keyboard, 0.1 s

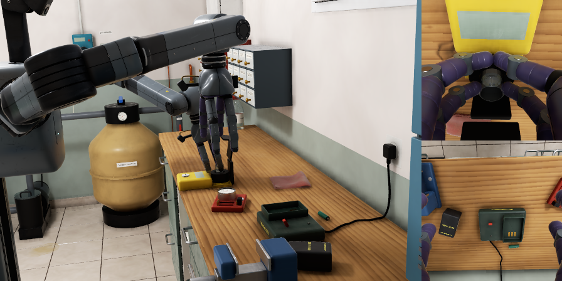R 3 285 1220, 0 100 0, -18 0 98, 151, tips 22 -87 176, 22 87 176, -22 87 176, -22 -87 176. L -17 513 1737, 23 97 4, -15 0 99, 0, tips 22 10 173, 22 -8 171, -22 -22 176, -22 23 176. Camera 578, -1 23 97, 100 5 0

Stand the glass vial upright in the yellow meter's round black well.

L> r1 thumb 0 2 1 index 0 -3 1 middle 0 -3 0 ring 0 2 1
